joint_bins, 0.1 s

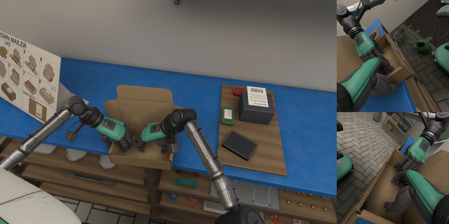R joints 61 30 -47 85 84 -81 -55, 534 -69 817, 1 1 -100, -4 100 1, 61, tips 14 8 124, 21 83 125, 4 84 125, -13 84 121, -28 87 109. L joints 56 28 -41 92 76 -84 -46, 514 58 823, 0 1 -100, -4 100 1, 26, tips 15 -29 123, 21 -69 125, 4 -71 125, -12 -68 122, -28 -70 109. Torso joints 190. Base. Camera 117 -210 1513, 65 13 -74, 19 -98 0

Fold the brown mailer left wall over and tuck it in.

128 128 128 128 128 128 128 157 128 128 128 128 128 128 128 128 128 128 128 128 128 128 128 127 129 129 129 130 128 126 24 128 126 127 128 130 127 128 130 127 128 129 128 128 129 128 128 128 128 128
